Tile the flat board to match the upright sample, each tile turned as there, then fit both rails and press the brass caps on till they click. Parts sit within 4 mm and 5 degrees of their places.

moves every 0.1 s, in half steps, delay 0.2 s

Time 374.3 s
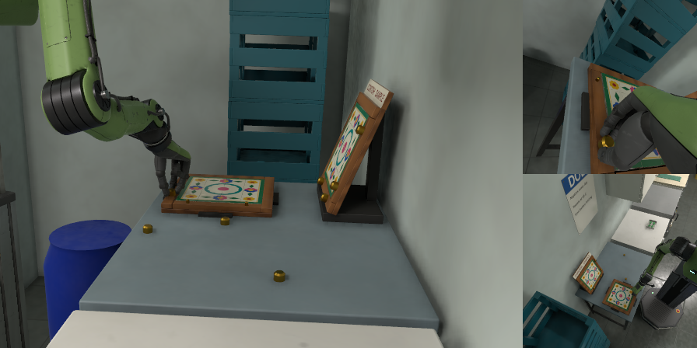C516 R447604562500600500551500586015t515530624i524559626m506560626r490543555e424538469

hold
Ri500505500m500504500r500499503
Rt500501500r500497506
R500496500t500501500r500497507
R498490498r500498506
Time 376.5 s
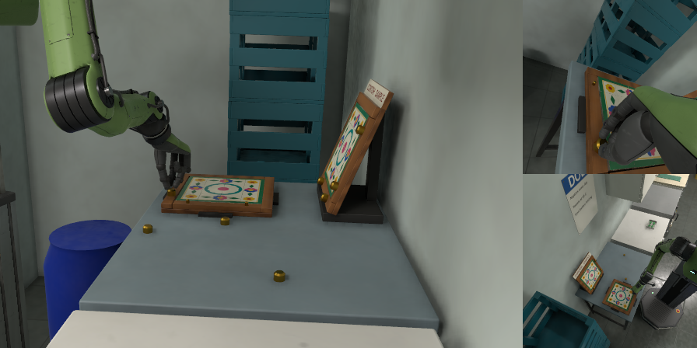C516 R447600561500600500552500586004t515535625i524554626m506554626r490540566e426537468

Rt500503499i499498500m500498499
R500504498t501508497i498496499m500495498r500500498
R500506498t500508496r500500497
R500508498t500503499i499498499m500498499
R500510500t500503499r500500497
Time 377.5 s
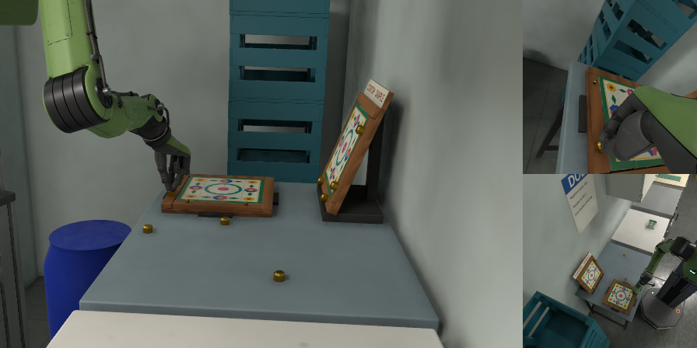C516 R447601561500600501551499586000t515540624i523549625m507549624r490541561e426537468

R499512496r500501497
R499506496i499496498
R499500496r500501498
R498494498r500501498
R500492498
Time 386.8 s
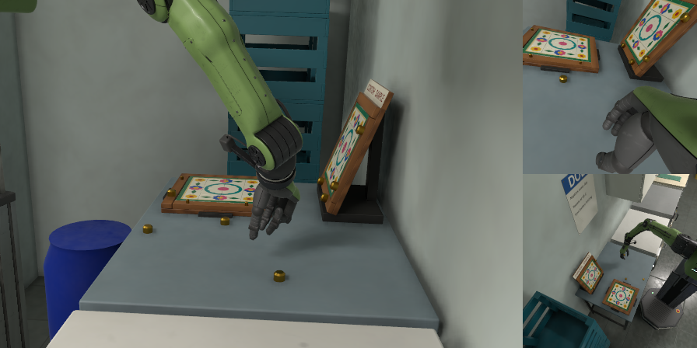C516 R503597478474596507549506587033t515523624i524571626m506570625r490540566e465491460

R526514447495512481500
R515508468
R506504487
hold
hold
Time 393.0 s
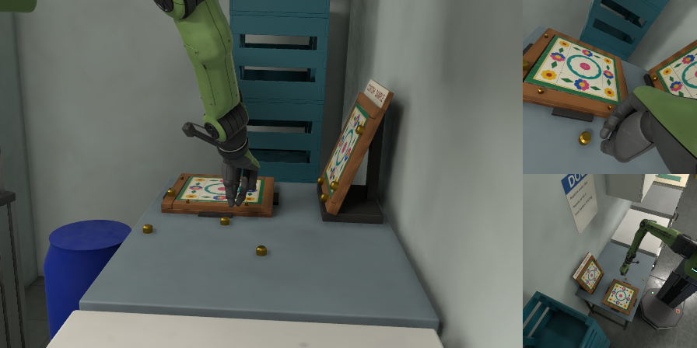C516 R488598525491600499539504592007t515537624i524559625m506559625r490540564e470489465

R538490411504476501500
R534484410504478501500
R528480419504482501500
R524478433502484500500
R515484458502490500500
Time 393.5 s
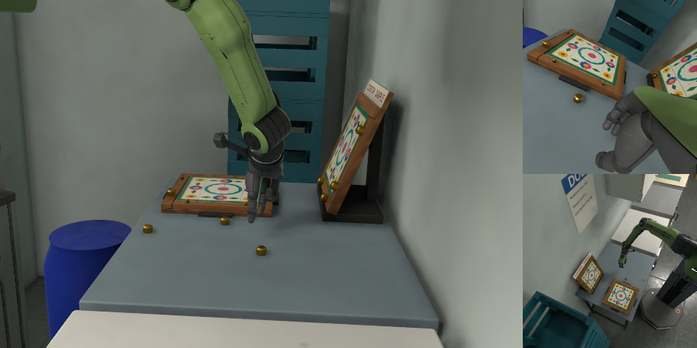C516 R500596503489599500517502599033t515523624i524571626m506571626r490540566e471486465

R507492483
hold
hold
hold
hold
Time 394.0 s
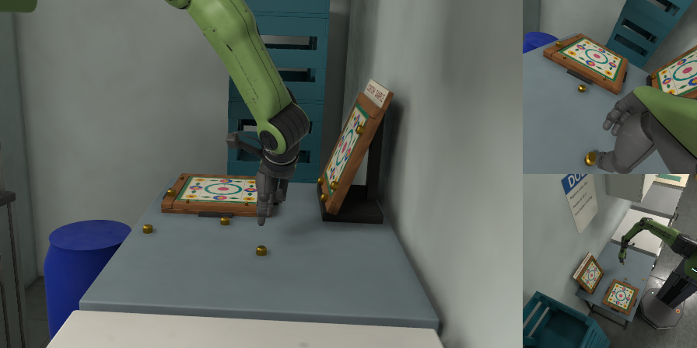C516 R503593493488599501509500600033t515523624i524571626m506571626r490540566e471486464

R498502500
R498514500e502512500
R500528500e502526500
R502536500e502536502
R502528500e502528502
R500514500
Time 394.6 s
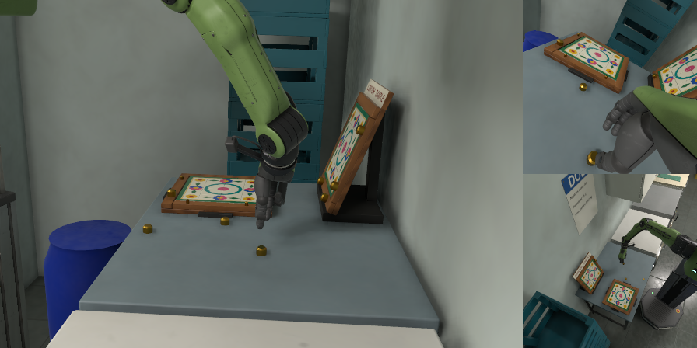C516 R503596494488599501509500600033t515523624i524571626m506571626r490540566e471488464

hold
hold
hold
hold
R500516498497506495500
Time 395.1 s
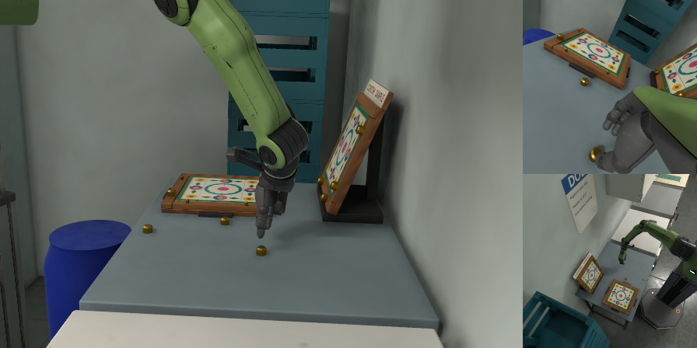C516 R503600493488599501509500600033t515523624i524571626m506571626r490540566e471492464

R501530496495514491500
R499540496498518488500
R498540498500516486500
R496536497500510488500
R498526500500506490500
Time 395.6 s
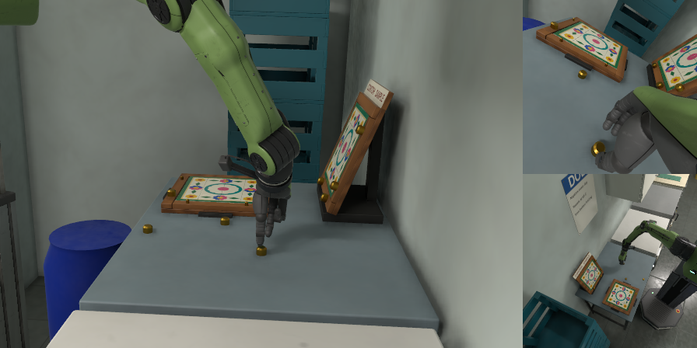C516 R503605493494600500517501598033t515523624i524571626m506571626r490540566e468495462

R500514500
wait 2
R500500502
Rt500505500i500495500m500495500
Rt500506500m500494500
Rt500506500i500494500m500494500
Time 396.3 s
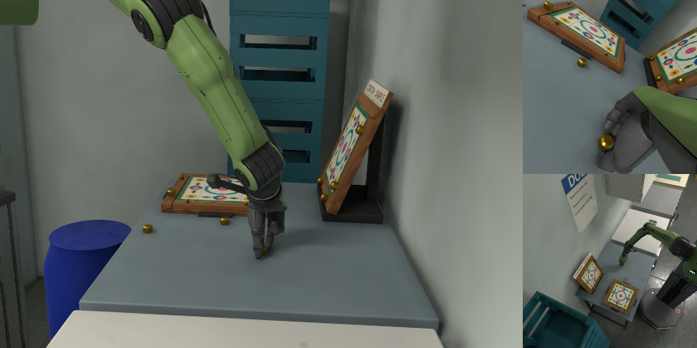C516 R503610493501600500523500597033t515523624i524571626m506571626r490540566e464501460

Rt500505500i500494500m500494500
Rt500504500i500494500m500494500
Rt500504500i500494500m500494500
Rt499500500i500494500
Rt500505499i499498499m500498499r500500499
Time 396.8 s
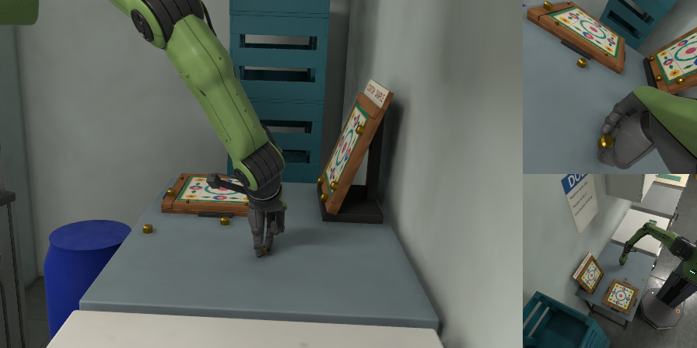C516 R503610493501600500523500597017t515530625i524562626m506562626r490540566e464501460

Rt501511497i499497498m500497498r500500497
Rt502516495i499496498m500495497
Rt501514496r500500497
R500496500500500502500t501513496i499492498m500493497r500500497
R500488500499498506500r500500497
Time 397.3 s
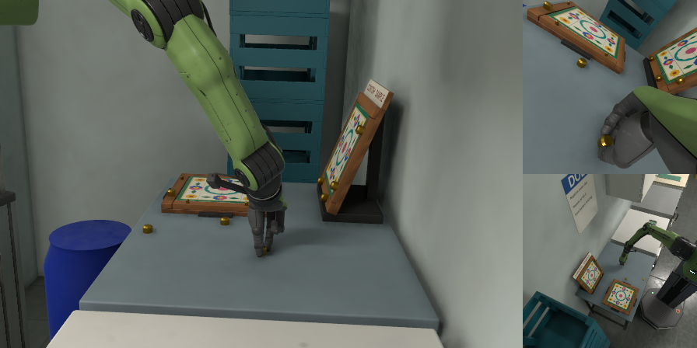C516 R503610493501600500523500597014t515532624i524561625m506560626r490540564e464501460

R502478502500496510500r500500497
R502470500500494512500
R502464500500492516500r500501497
R501462504502492516500
R500474526502494512500
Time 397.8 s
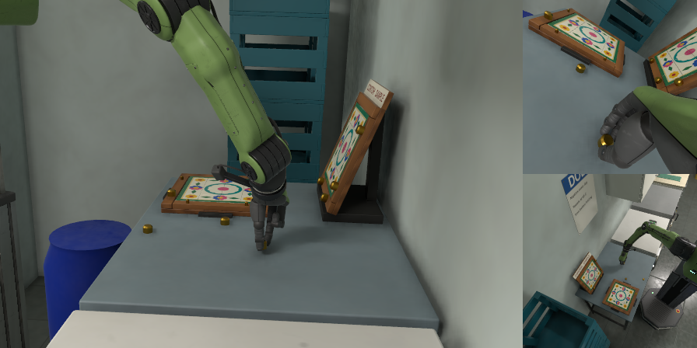C516 R503606493495600500521501598013t515532624i524560626m507560625r490540560e467497461

R496488552501498506500r500501499
R490494581500502502500
R483494599498506502500
R476494608498506500500r499501499
R467494608500508498500
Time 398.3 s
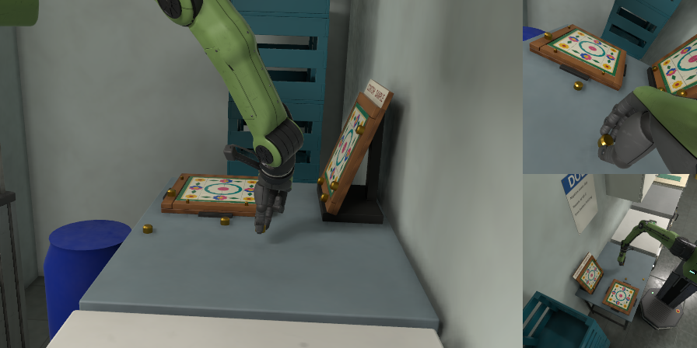C516 R502601502486599500517502599013t515532624i524560626m507560625r490542557e472492466

R458496605503510494500
R446494601503514492500
R433494593506518489500
R426494588508520487500
R423492583508522485500
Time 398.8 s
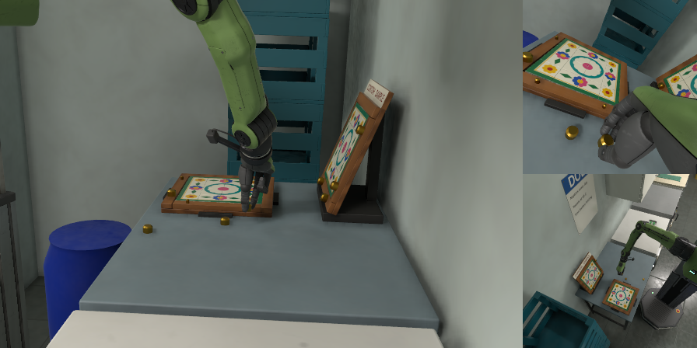C516 R493600529489599501525502597013t515532624i524560626m507560625r489543556e476491470

R423492581508522485500
R425492584508520487500
R426496588506520489500
R429498592503518492500
R435502597501514496500
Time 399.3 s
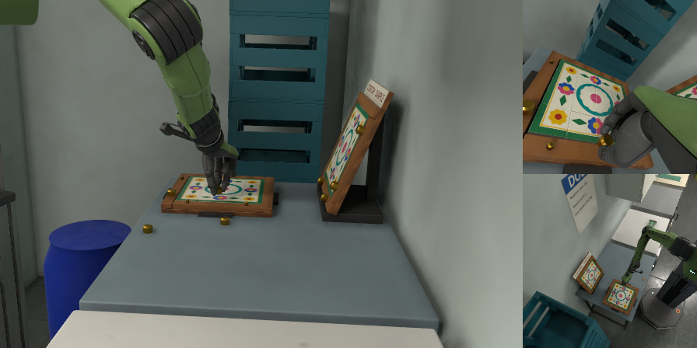C516 R474598551503600509542491590013t515532624i524560626m507560625r489543556e460510464

R440502600498510500500t502513496i498492497
R446502603493508503500
R450502604491504507500
R452502602490502511500
R456502592490498511500
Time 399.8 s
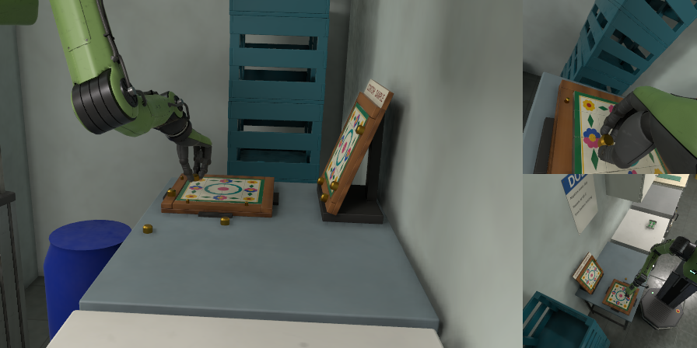C516 R459598575507599508553490584013t516532624i524560625m507560625r489543556e432541479

R464502579492498511500
R479500547
R491500517
hold
R498500498500500500500
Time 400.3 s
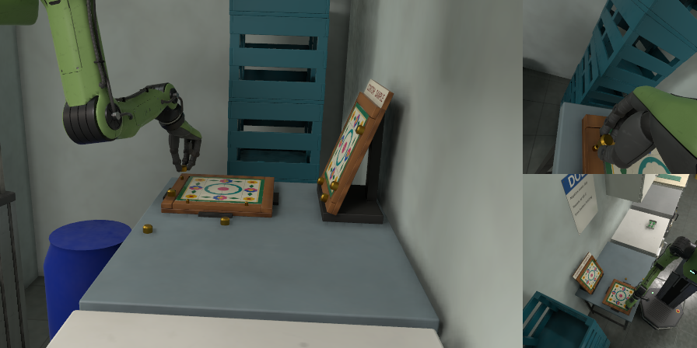C516 R449598597499600500553500585013t516532624i524560625m507560625r489543556e420551503

hold
hold
hold
hold
R498506498500496498500
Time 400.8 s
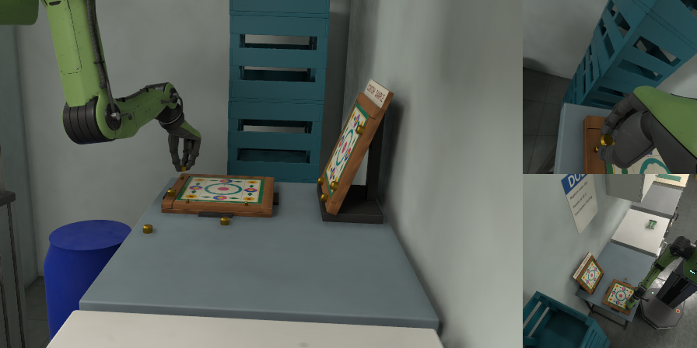C516 R449598597498600500553501585013t516532624i524560625m507560625r489543556e419551504

R494512497499492496500
R494514497
R498510500
R500506500
R500504500
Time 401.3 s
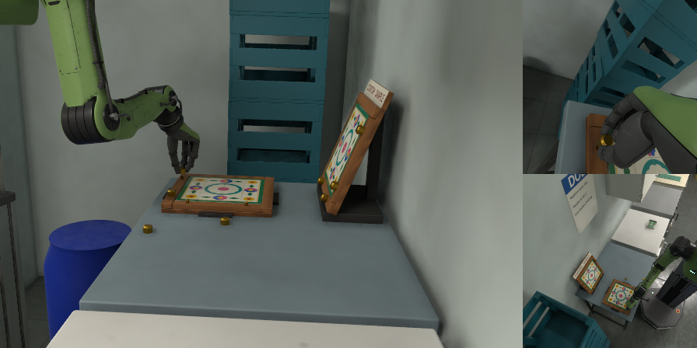C516 R448600596500600500550500587013t516532624i524560625m507560625r489543556e419551503

hold
R500500500
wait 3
R500500502
R500502502
R498504502
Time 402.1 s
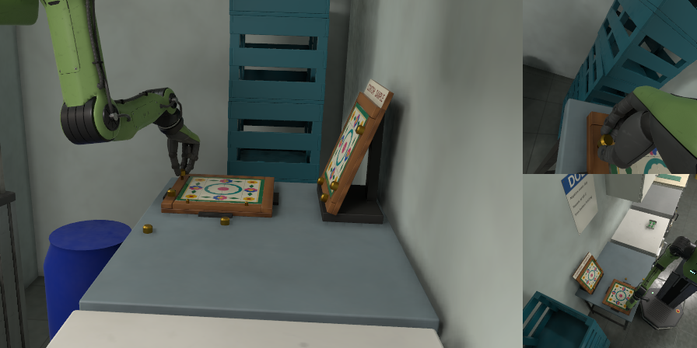C516 R448601596500600500550500587013t516532624i524560625m507560625r489543556e419551503

R498506500
R500508500
R500508498500498500500
R500508500
R500508500
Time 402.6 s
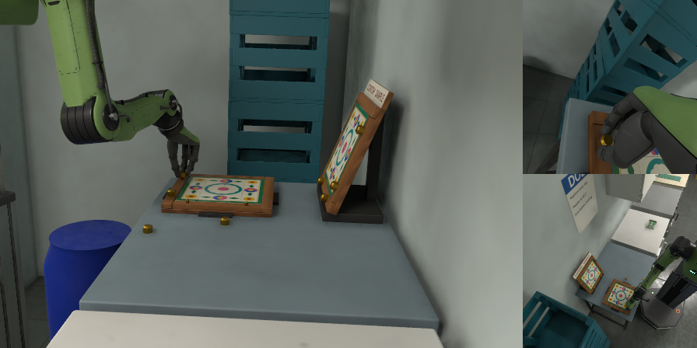C516 R448603596500600500550500587013t516532624i524560625m507560625r489543556e418551504

hold
R500502500500500500500
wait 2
Rt501507498i499496499m500497499
Rt500499500i500499500m500499500
Rt500499500i500502500m500502500
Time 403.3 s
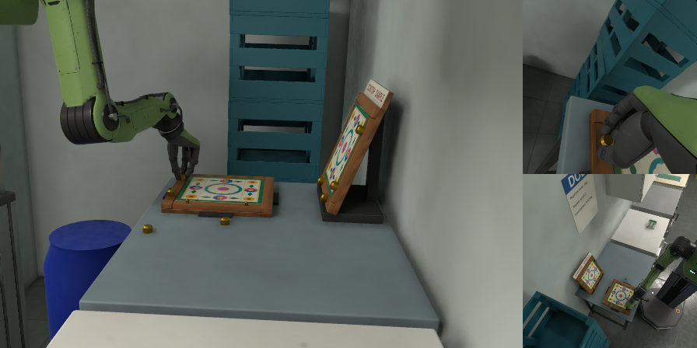C516 R448604596500600500549500587013t516532624i524560625m507560625r489543556e418551504

Rt500498500i500503500m500503500
Rt500497500i500504500m500504500
Rt500497500i500504500m500504500
Rt500499500m500504500r500499502
Rr500499505
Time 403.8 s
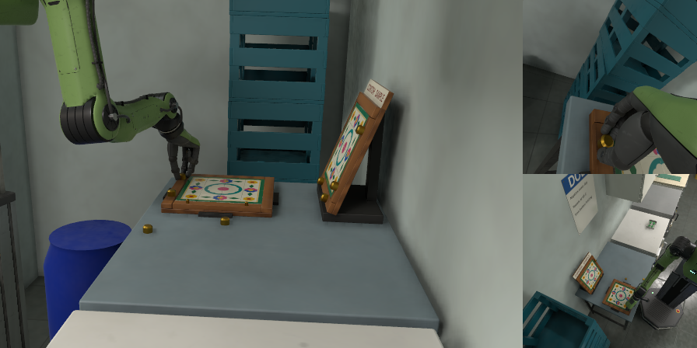C516 R448604596500600500549500587019t515529624i524563626m507563626r489543556e418551504

hold
Rr501499506
R498496500r501499505
R498490500
R498486500r500499502
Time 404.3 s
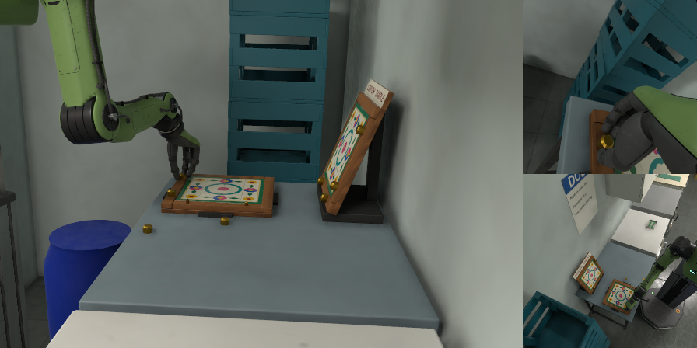C516 R448604596500600500549500587024t515528624i524566626m507567626r490541561e418551504

R500480500
R500482500500502500500r500500501
R500488500
R500494500
hold
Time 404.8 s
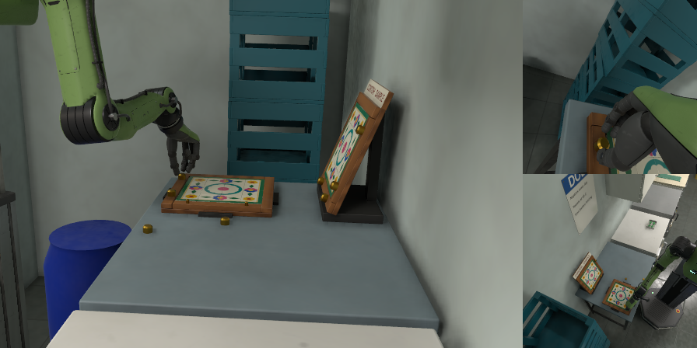C516 R448600596500600500549500587024t515528624i524566626m507567626r490540566e419551503

hold
hold
Rt500505500i500494500m500494500
hold
Rt500505500i500494500m500494500
Rt500505500i500494500m500494500
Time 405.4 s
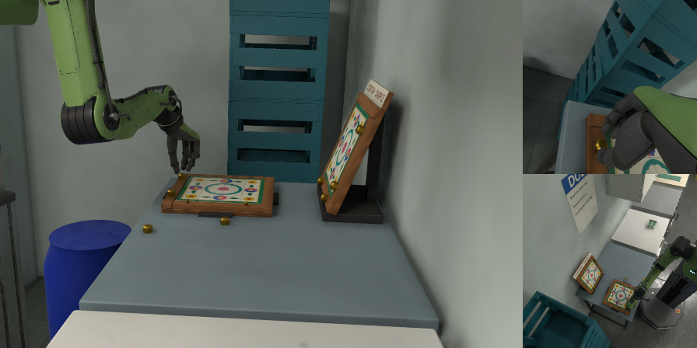C516 R448600596500600500550500587019t515530625i524563626m507564626r490540566e419551503

Rt500504500i500494500m500494500
Rt499504500i500494500m500494500
Rt499505500i499493500m500494500
Rt500505500m500495500
R500502500t500505500
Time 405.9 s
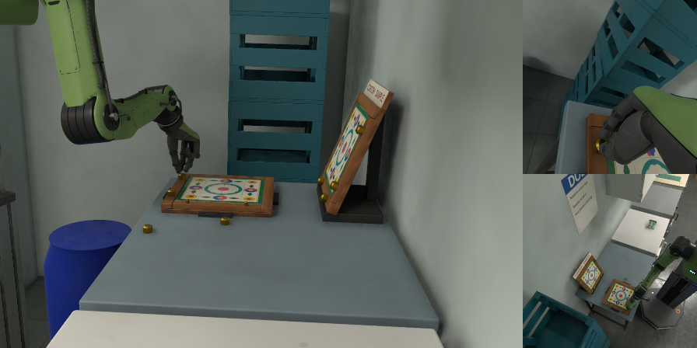C516 R448600596500600500550500587003t515536625i524554626m507555626r490540566e419551503

R500506500t500503499i500498499m499497499
R500508500t501506498i499497499m499497498r500500499
R500508502t501510496i499495498m499495497r500500497
R500508502t501505499i499498499m500498499
R498512500500498500500i500498499r500500497
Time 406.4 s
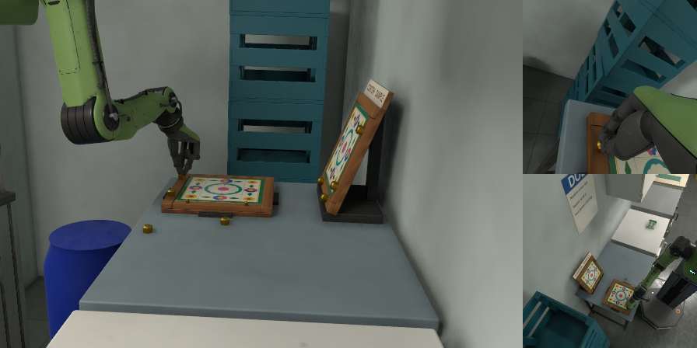C516 R448601596500600500550500587000t515541624i523550626m506550625r490540565e419551503

R498514498t501506498i499495498m500497499r500500497
R500516498t501507497m500497499r500501498
R500516498
hold
R500512498t501508498
R498506498
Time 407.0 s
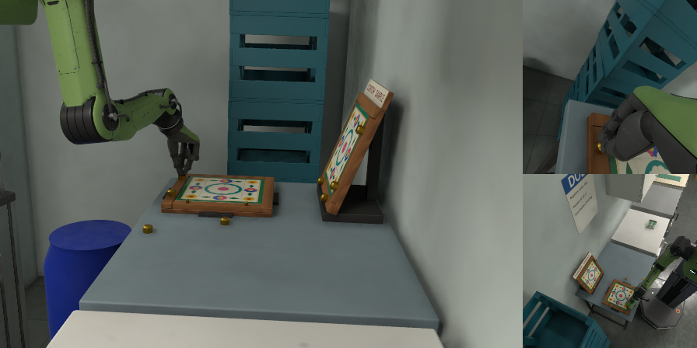C516 R448601597501600501549499587000t515540624i524548625m506548624r490541561e418551504

R498500498
R498494498
R500492498500502500500i499498499m500498499
Rt501509497r500500499
Rt501510497i499497499m499497498r500500498
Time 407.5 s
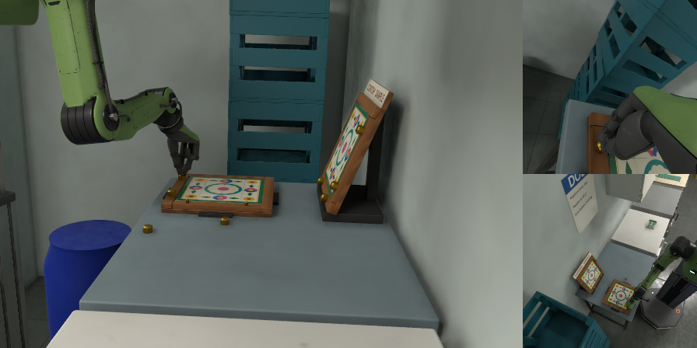C516 R448601596500600500549500587000t515541624i524549625m506549625r490541561e418552503

Rt501511496i498496498m499496497r500501498
Rt501511496i498495498m499495497r500501498
Rt501508496i499497498m500497498
Rt501498499i500505500m500505500r500499503
Rt500487501i502513501m500514501r500499505
Rt500484501i501516501m500515500r500499506
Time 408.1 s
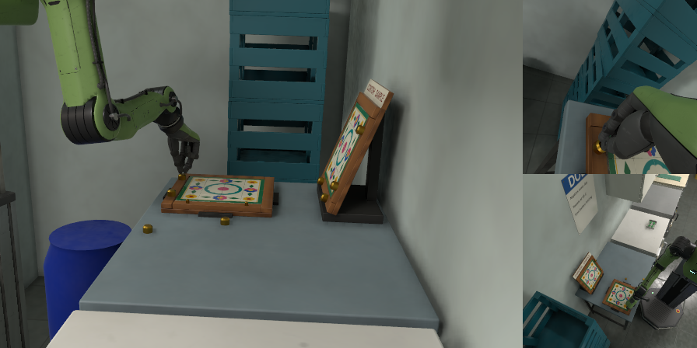C516 R448600596500600500550500587000t515543624i523550625m506550625r490542558e419551503

Ri500512500m500513501r500499505
hold
hold
hold
R498504500
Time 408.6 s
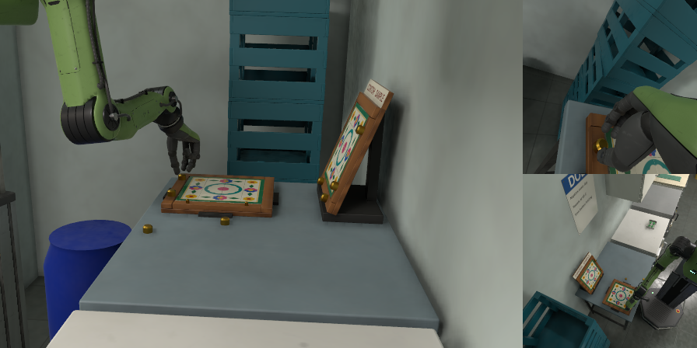C516 R448600596500600500550500587024t515527624i524566625m506567625r490540566e419551503

R500512500
R500518500500498500500
R500518500
R500516500
R500510500
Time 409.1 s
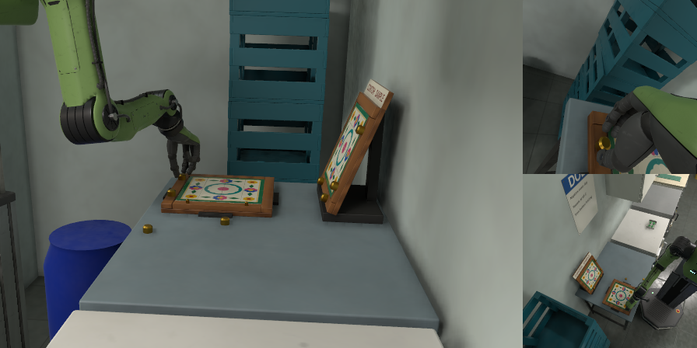C516 R448603596500600500549500587026t515527624i524567625m506568625r490540566e418551503

hold
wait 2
Rt500505500i500496500m500495500
hold
Rt500505500i500496500m500494500
Rt500501500i499500500m500499500
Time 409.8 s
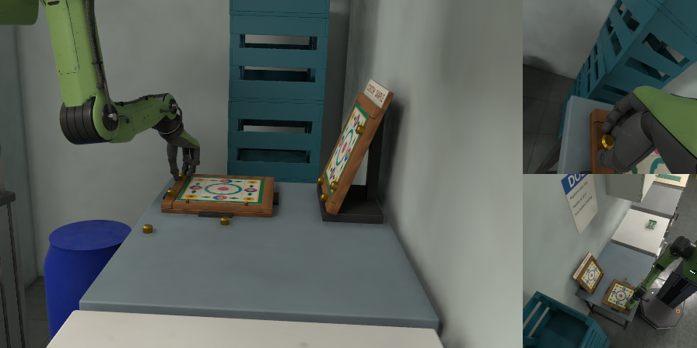C516 R448604596500600500549500587024t515527624i524566625m506567626r490540566e418551503

Rt500504499i499499500m500498499r500500499
Rt500505498i500499499r500500497
R500498500t500504499i500498500m500498499
R500494500r500500497
R500492502r500500497
R500492502r500501498
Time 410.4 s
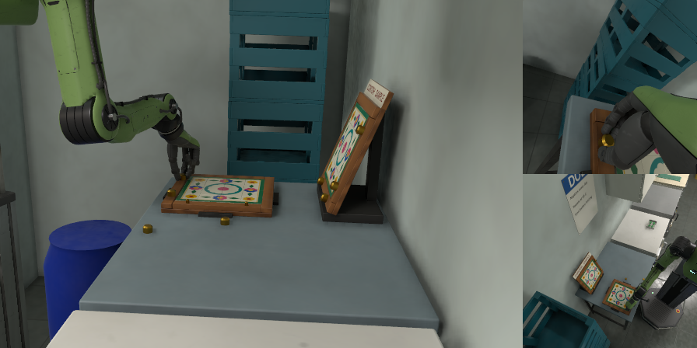C516 R448604596500600500549500587016t515531624i523562625m506562625r490540564e418551503

Rt500504499i500498499m500498499
hold
Rt501505499r500500499
Rm500498500
hold
Rt500502500m500499500
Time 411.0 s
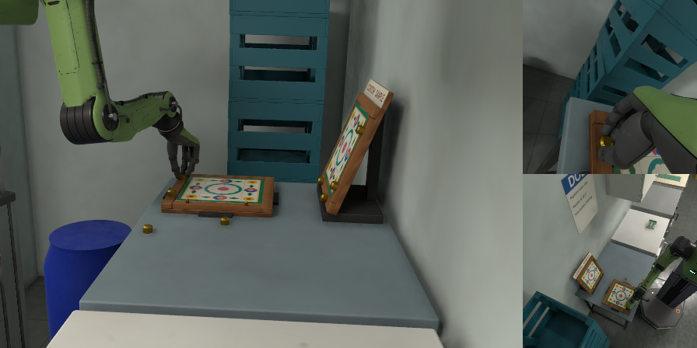C516 R448603596500600500549500587015t515532624i523561625m506561625r490541560e418551503

R500500500t500499500i500501500m500500499r500500501
Rt500498500i500502500m500502500
Rt500497500i500503500m500503500
Rt500496500i500504500m500505500
Rt500494500i500506500m500507500r500500501
Rt500495500i500506500m500506500r500499503
Rr500499504
Rt500498500
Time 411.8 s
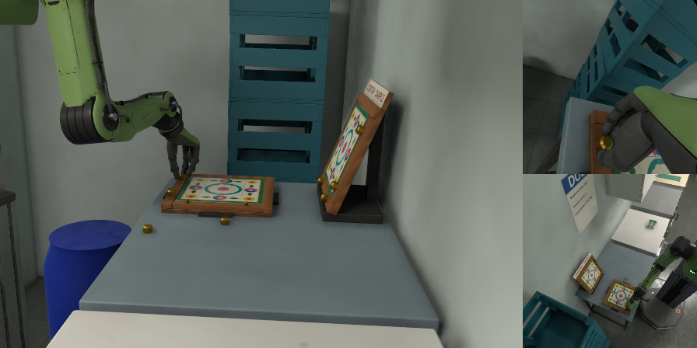C516 R448603596500600500549500587027t515526624i523567625m506568625r490541562e418551503

Ri500501501m500501500r500500502
R500496500
R500490500500502500500
R500482500
R500476500
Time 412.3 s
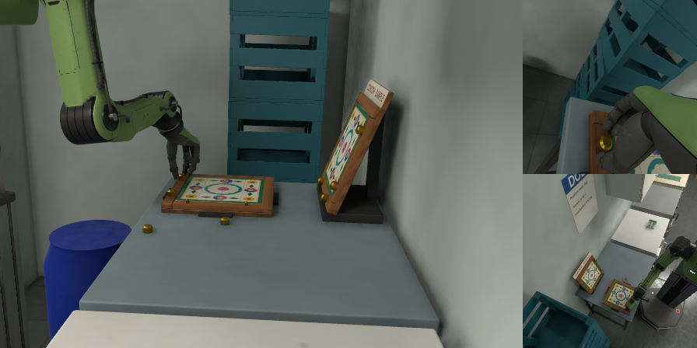C516 R448603596500600500549500587033t515523624i524571626m506571625r490540566e418551503

R498478500498502500500
R498488500
R500496500
R500500500500500500500
hold
